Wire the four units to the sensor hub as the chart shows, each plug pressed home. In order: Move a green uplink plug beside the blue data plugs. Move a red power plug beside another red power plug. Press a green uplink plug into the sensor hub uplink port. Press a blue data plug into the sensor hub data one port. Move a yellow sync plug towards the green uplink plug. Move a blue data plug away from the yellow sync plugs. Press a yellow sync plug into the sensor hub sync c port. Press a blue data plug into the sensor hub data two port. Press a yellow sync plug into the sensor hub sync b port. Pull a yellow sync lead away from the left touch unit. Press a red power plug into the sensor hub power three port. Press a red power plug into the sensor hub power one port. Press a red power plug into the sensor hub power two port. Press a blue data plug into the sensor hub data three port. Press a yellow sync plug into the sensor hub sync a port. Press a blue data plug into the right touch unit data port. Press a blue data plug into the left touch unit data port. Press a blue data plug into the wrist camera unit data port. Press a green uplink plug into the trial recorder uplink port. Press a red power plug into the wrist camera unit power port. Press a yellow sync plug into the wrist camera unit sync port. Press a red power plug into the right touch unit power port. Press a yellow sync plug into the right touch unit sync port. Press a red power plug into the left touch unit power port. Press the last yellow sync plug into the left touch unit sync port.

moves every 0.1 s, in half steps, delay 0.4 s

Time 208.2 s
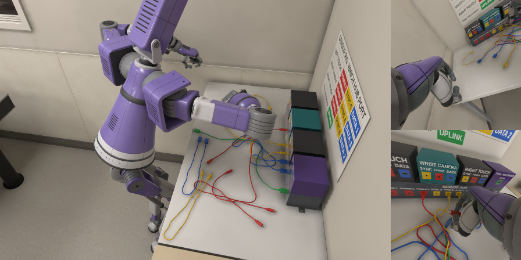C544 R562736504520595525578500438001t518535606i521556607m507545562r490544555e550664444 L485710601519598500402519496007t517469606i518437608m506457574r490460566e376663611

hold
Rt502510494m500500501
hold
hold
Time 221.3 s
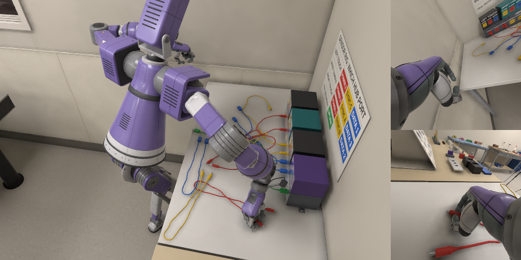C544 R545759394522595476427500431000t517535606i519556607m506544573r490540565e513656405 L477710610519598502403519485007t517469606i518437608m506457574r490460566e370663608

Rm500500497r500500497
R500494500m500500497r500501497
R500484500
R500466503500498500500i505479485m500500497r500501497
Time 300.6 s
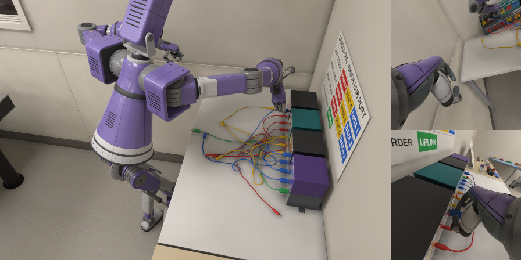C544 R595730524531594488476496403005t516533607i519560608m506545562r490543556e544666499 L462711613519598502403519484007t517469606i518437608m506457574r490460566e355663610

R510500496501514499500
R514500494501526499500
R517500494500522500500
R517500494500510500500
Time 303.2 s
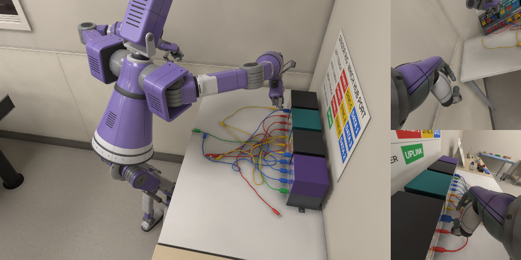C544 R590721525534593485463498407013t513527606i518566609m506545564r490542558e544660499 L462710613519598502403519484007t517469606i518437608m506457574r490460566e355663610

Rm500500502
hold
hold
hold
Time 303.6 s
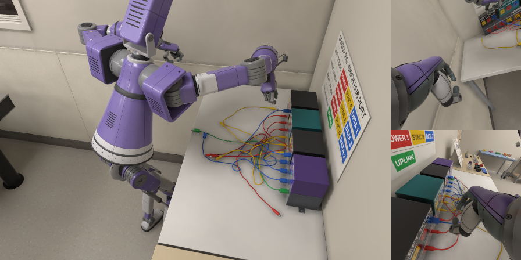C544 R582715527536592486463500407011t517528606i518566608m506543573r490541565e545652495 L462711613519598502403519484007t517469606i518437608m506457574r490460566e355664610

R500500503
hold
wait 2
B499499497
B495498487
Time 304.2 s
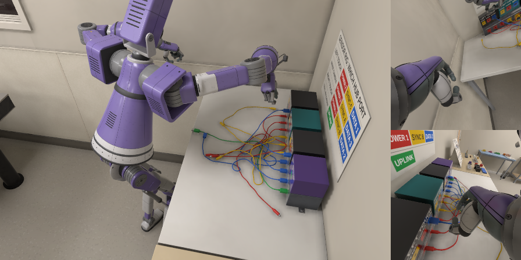C544 R582715527536592486462500407011t517528606i518566608m506543574r490540566e545652495 L462710613519598502403519484007t517469606i518437608m506457574r490460566e355663610

B489495472
B483492456
B479490443
B475489434
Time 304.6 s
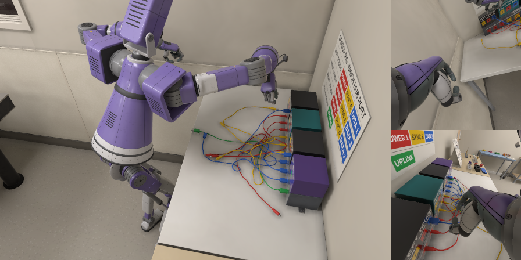C544 R582715526536592485462500408011t517528606i518566608m506543574r490540566e545652494 L462711613519598502403519484007t517469606i518437608m506457574r490460566e355663610

B473488428
B471488425
B471488423
B473488428
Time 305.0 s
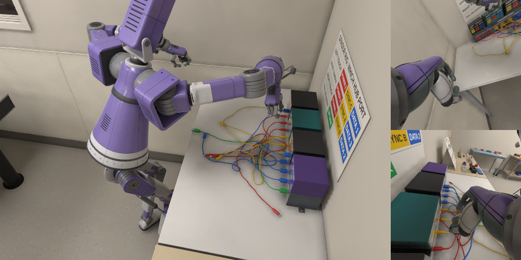C544 R581715491533592480448500415011t517528606i518566608m506543574r490540566e539652466 L476711596519598499402519500007t517469606i518437608m506457574r490460566e370663611

R499500501 B476489435
B479491445
B484493457
B489495471
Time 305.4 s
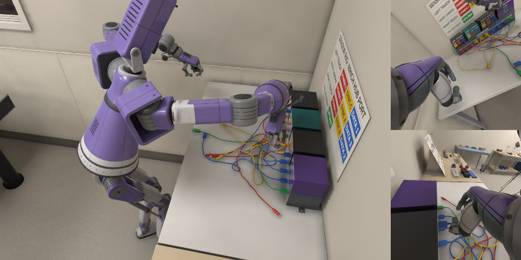C544 R570715445528592474430500428011t517528606i518566608m506543574r490540566e523652430 L490710570518598495404519521007t517469606i518437608m506457574r490460566e390663608

B495497485
hold
hold
hold
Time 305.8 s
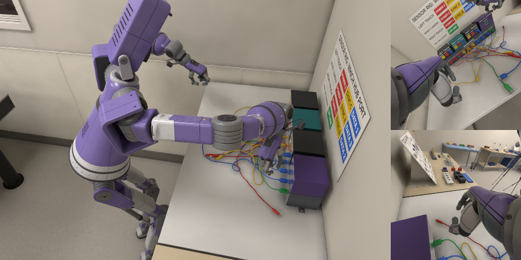C544 R559715421524592470422501437011t517528606i518566608m506543574r490540566e512652413 L496710555517598493407519533007t517469606i518437608m506457574r490460566e400663605

hold
hold
hold
hold
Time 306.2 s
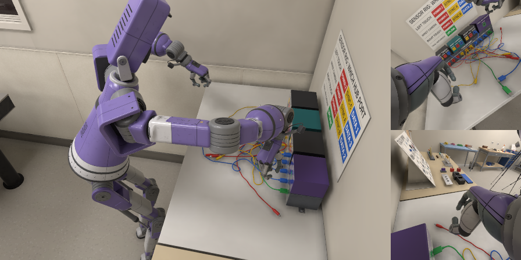C544 R558715418524592470421500438011t517528606i518566608m506543574r490540566e510652409 L497711553517598493408519534007t517469606i518437608m506457574r490460566e402663604

R494502508500488500500t500498500i500502500
R486502517500472500500
R472506537501458501500
R458508557501446501500
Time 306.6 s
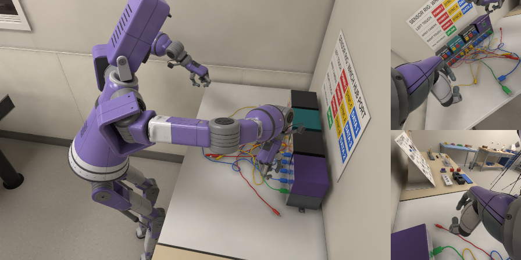C544 R558715418524592470421500438011t517528606i518566608m506543574r490540566e510652409 L497710553517598493408519534007t517469606i518437608m506457574r490460566e402663604

R446512574501440501500
R439512584501438501500
R437512586500438503500
R437512589500438503500e509490528
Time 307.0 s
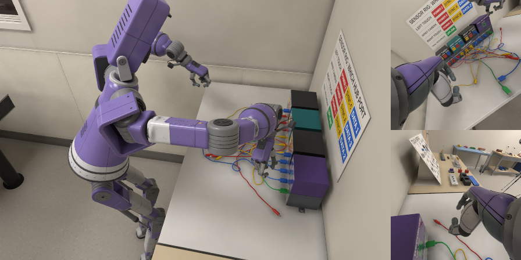C544 R554716424529593476436500423014t517526606i518568608m506543574r490540566e508651406 L497710553517598493408519534007t517469606i518437608m506457574r490460566e402663604

R434512592500436503500i499500500e510486535
R435510591500438503500
R434510592500438503500
R434510592500438503500
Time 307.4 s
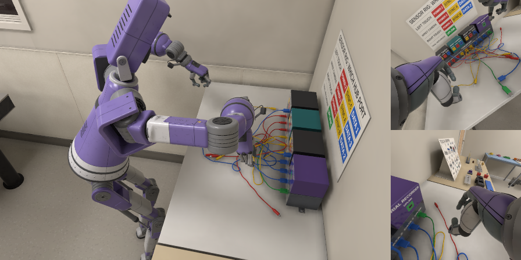C544 R540719444537593493483500402014t518526606i518568608m506543574r490540566e509649408 L497711553517598493408519534007t517469606i518437608m506457574r490460566e402664604

R434508592500438503500
R435508593500438503500
R437512592500438503500e507496569
R438514588500438503500e502496572
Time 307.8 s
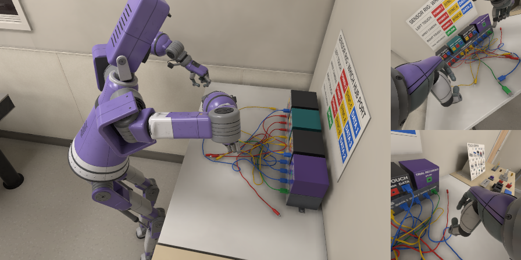C544 R528721461535593507522499402014t518526606i517568608m506543574r490540566e511648415 L497711553517598493408519534007t517469606i518437608m506457574r490460566e402663604

R439520586500438503500
R442526586500440503500
R444546582499438501500
R449562574499440501500
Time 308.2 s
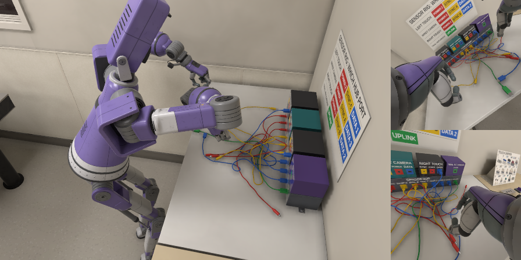C544 R514723481527594521563500422014t518526606i517568608m506543574r490540566e513647430 L497711553517598493408519534007t517469606i518437608m506457574r490460566e402663604

R463570554500452500500e500560534
R479570533501468501500e503570508
R492560514501482501500e503566494
R496546504500490500500e503556486
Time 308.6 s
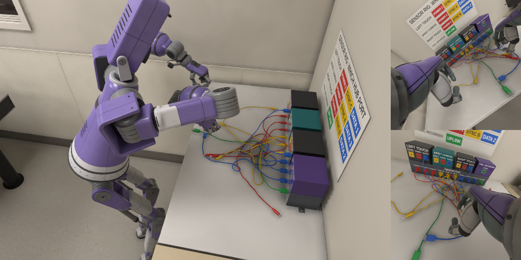C544 R501733501513595530592500461014t518526606i517568608m506543574r490540566e512652448 L497710553517598493408519534007t517469606i518437608m506457574r490460566e402663604

R500526500500496500500e501534487
Re500512492
hold
hold
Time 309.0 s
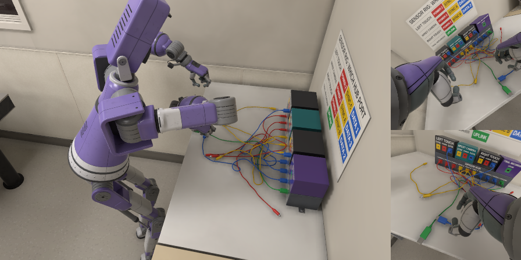C544 R497745506507595531597500478014t518526606i517568608m506543574r490540566e513665449 L497710553517598493408519534007t517469606i518437608m506457574r490460566e402664604

hold
hold
R501506507
R501514516500502500500
R503524523500504500500
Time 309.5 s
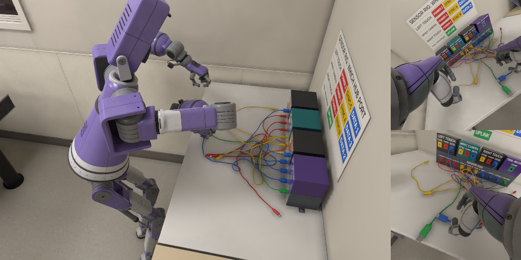C544 R497746506507595532598500478014t518526606i517568608m506543574r490540566e513667448 L497710553517598493408519534007t517469606i518437608m506457574r490460566e402663604

R504532527501504499500
R504536524501504499500
R503538517
R501532510500502500500
R501526504
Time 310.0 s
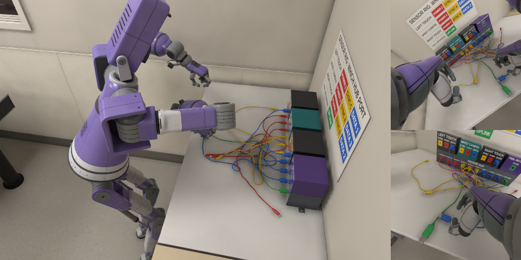C544 R498749509508595531597500476014t518526606i517568608m506543574r490540566e511671451 L497710553517598493408519534007t517469606i518437608m506457574r490460566e402663604

R500518503
R500512500
hold
hold
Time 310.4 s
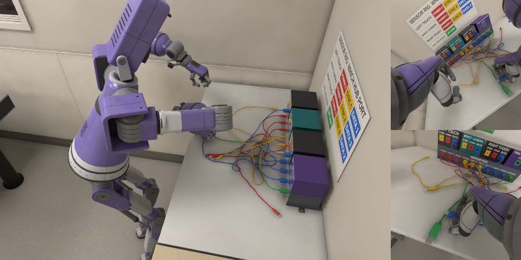C544 R498757513509595532597500475014t518526606i517568608m506543574r490540566e510676454 L497710553517598493408519534007t517469606i518437608m506457574r490460566e402663604

hold
Rt500503500i501497500
Rt500505500i501495500
hold
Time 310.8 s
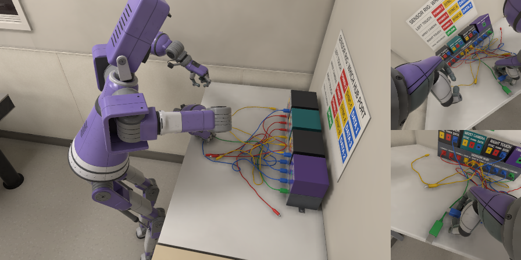C544 R498759513509594532597500474014t518526606i517568608m506543574r490540566e510677454 L497710553517598493408519534007t517469606i518437608m506457574r490460566e402663604

Ri500495500
Ri500495500
Rt499501500i500495500
Rt499499500i500499500
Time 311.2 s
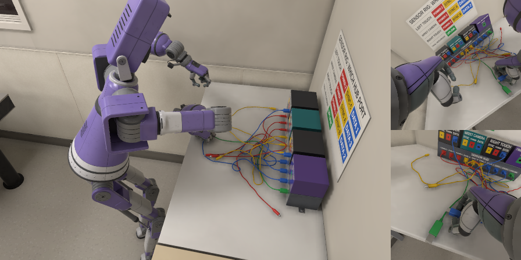C544 R498759513509594532597500474011t518528606i518566608m506543574r490540566e510677454 L497710553517598493408519534007t517469606i518437608m506457574r490460566e402663604

Rt501507496i502492495m500500499r500500499
Rt502516491i503485490m500500497r500500497
Rt503522487i505480486
Rt502520489i503481487m500500497r500500497
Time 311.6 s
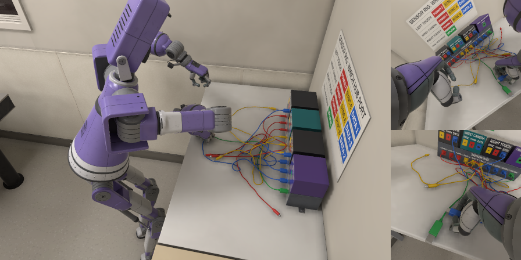C544 R498759513509594532597500474006t518531606i518561608m506543574r490540566e510677454 L497710553517598493408519534007t517469606i518437608m506457574r490460566e402663604

Rt501517491i501482490m500500497r500500497
Rt501513494i502486493m500500497
Rt500510495i502489495m500500497r500500497
Rt500511494i502489494m500500497r500501497
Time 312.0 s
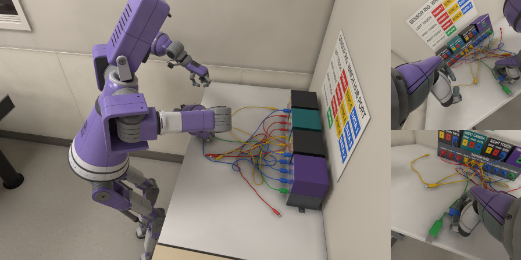C544 R498759513509594532597500474004t518532606i520560608m506543572r490540564e510677454 L497710553517598493408519534007t517469606i518437608m506457574r490460566e402663604

R500494500m500500497
R500486500m500500497r500501497
R500470500
R500456500m500501498r500501498
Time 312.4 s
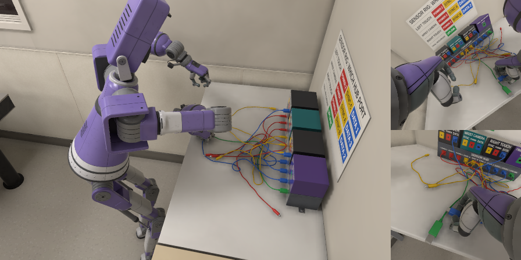C544 R498759513509594532597500474004t519532607i518559608m506543568r490540560e510677454 L497710553517598493408519534007t517469606i518437608m506457574r490460566e402663604

R501438501
R500428500
R500422500
R500422500m500501499r500501500
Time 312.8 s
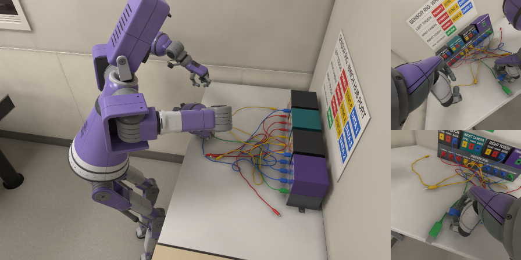C544 R498756513509594532597500475004t518532607i520560608m506543565r490542557e510675454 L497710553517598493408519534007t517469606i518437608m506457574r490460566e402663604

R500424500t501513493i501486492
R500428500i501487492
R500436500t501511494i501489493
R500450500i502489494
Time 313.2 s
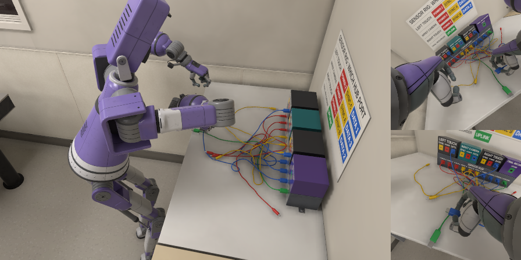C544 R498739513509594532597500474005t518532607i520560608m506544564r490542556e512663451 L497710553517598493408519534007t517469606i518437608m506457574r490460566e402663604

R500472500
hold
hold
hold
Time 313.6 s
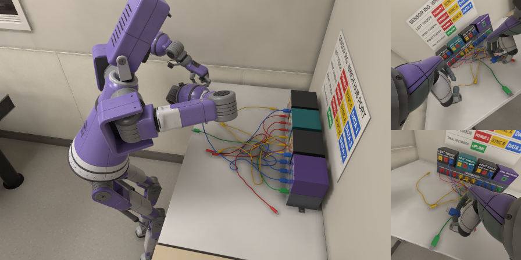C544 R498725512509594532597500474005t519532607i518560608m506545563r490543556e512655449 L497710553517598493408519534007t517469606i518437608m506457574r490460566e402663604

B504500500
B515499500
B531497500
B546495500
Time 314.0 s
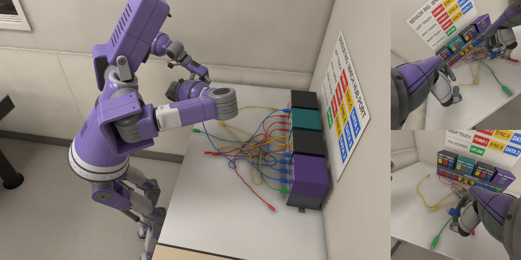C544 R498723512509594532597500474005t519532607i518560608m506545563r490543556e512654448 L497710553517598493408519534007t517469606i518437608m506457574r490460566e402663604

B556494500
B558494500
B552495501
B540497501
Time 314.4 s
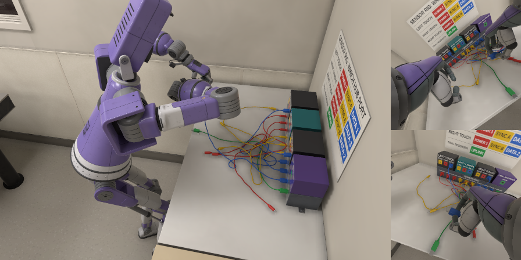C544 R503722514509594532597499474005t519532607i518560608m506545563r490543556e518654450 L501710554518598493408519534007t517469606i518437608m506457574r490460566e408663605

B525498500
B509499500
hold
hold
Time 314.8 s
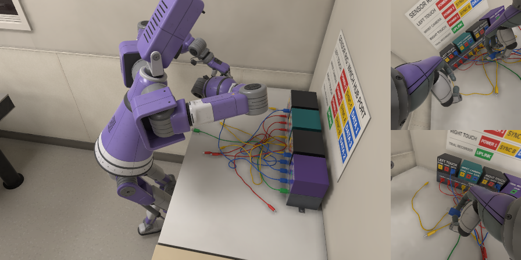C544 R527723519508595532597500475005t519532607i518560608m506545563r490543556e540654454 L526711559517598493408518534007t517469606i518437608m506457574r490460566e430663610

hold
hold
hold
hold
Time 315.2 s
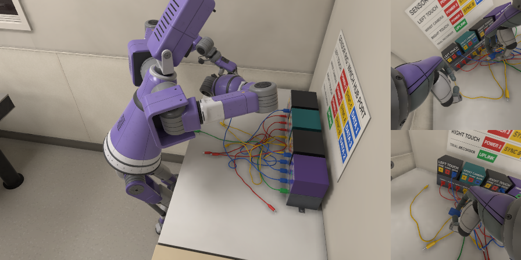C544 R533723520509594532597500475005t519532607i518560608m506545563r490543556e547654456 L531710560517598493408519534007t517469606i518437608m506457574r490460566e436663611

hold
hold
hold
R504500496500510500500
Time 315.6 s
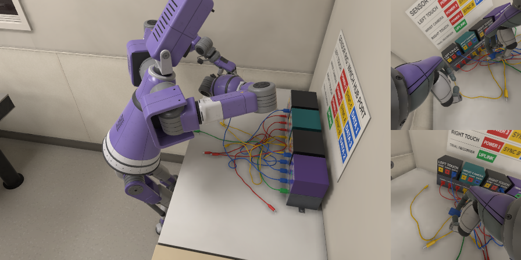C544 R533723520509594532597500475005t519532607i518560608m506545563r490543556e547654456 L531711560517598493408519534007t517469606i518437608m506457574r490460566e436663611

R510500493500522500500
R523500486501536499500
R535500476501548499500
R547500467503556500500e499490501
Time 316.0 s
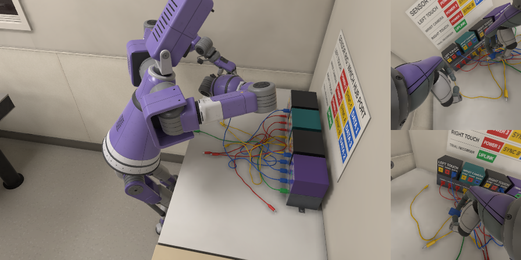C544 R533723520509594532597500474005t519532607i518560608m506545563r490543556e547654456 L531710560517598493408519534007t517469606i518437608m506457574r490460566e437663611

R555500462501562499500e497470503
R558500462503562497500t500513493i503487492e497470500
R561500459501564499500t500516491i503484490e499486496
R564500459500564497500t500518490i503482489e499484496
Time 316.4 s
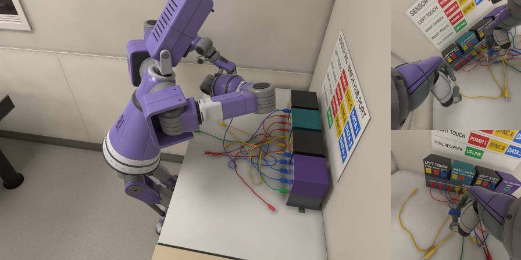C544 R537723517516594530588500453005t519532607i518560608m506545563r490543556e547656457 L531710560517598493408519534007t517469606i518437608m506457574r490460566e437663611

R564500459500564497500t501520488i502480487e499488499
R561502462500562497500t502522486i502479485
R565506460500562497500t503523485i504478483
R571510460500560497500
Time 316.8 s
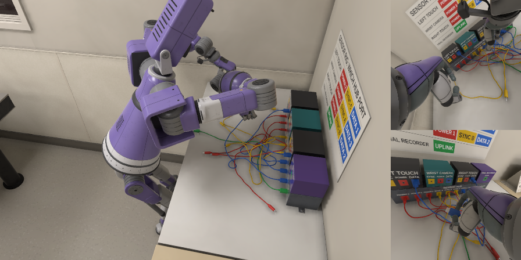C544 R552723507530593519554500416005t518533606i521559608m506545563r490543556e546651456 L531710560517598493408519534007t517469606i518437608m506457574r490460566e436663611

R575518462500558497500
R569524470500544497500
R561526476500532497500
R542522486500520497500
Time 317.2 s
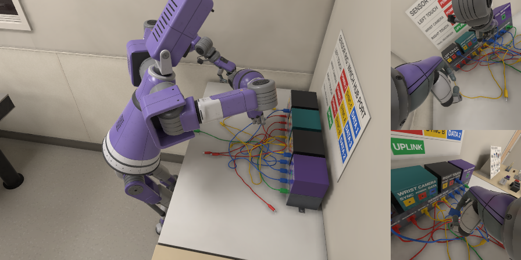C544 R563723499537593506517500401005t518533607i518560608m506545563r490543556e547652455 L531710560517598493408519534007t517469606i518437608m506457574r490460566e437663611

R527516493
R513510499500502500500
Rt500519488i504481487r500500499
R500500500t500515491i503485490m500500498r500501498
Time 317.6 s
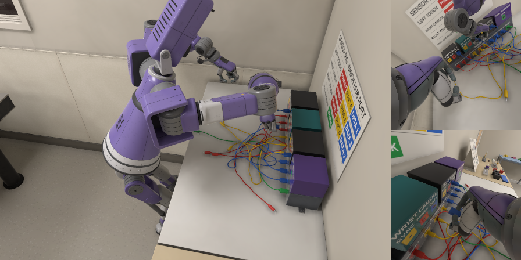C544 R578728492538592493483500401004t519533607i518559608m506545563r490543556e547658456 L531710560517598493408519534007t517469606i518437608m506457574r490460566e437663611

R500498500501500499500t499510494i502489494
Rm500500499r500500499
Rm500500501r500500501
hold
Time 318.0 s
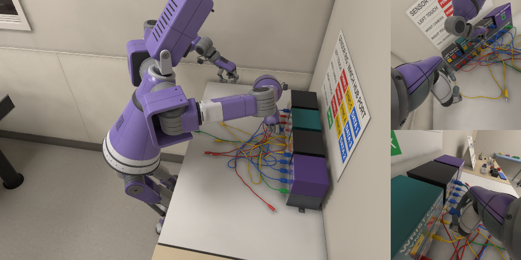C544 R581730491538592491479500402004t519533607i518559608m506545563r490543556e547660457 L531710560517598493408519534007t517469606i518437608m506457574r490460566e437663611

R503500500499500504500
R508502497499498510500
R514504497500496517500
R517504497500496520500
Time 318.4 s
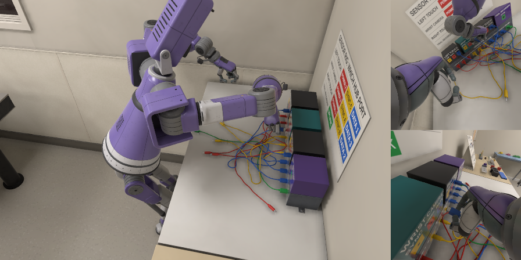C544 R581730491538592492478500402005t518533606i518560608m506545561r490544554e547660457 L531710560517598493408519534007t517469606i518437608m506457574r490460566e437663611

R514502497499496516500
R510500499
R508500497
R508500497
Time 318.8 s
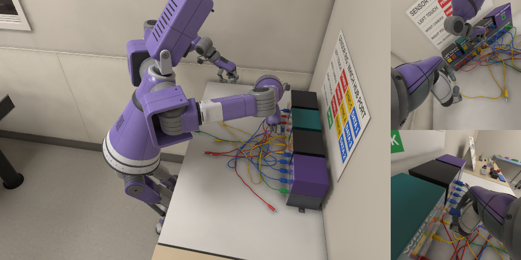C544 R583731491530595492480498402005t518533606i518560608m506545562r490544555e547661457 L531710560517598493408519534007t517469606i518437608m506457574r490460566e437663611

R508500497500504500500
R508500497500514500500
R507500499500516500500
R506500500500510500500t501511494i503487493r500499500
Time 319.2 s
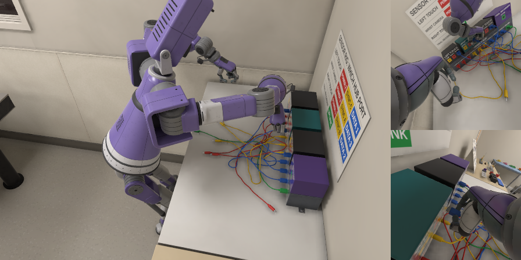C544 R585731490526596492482497402005t518533606i518560608m506545562r490544555e547661458 L531710560517598493408519534007t517469606i518437608m506457574r490460566e437663611

R504498499t502514492i503485491
Rt502516491i503483489
Rt502518489i502481487
Rt503520488i502479485
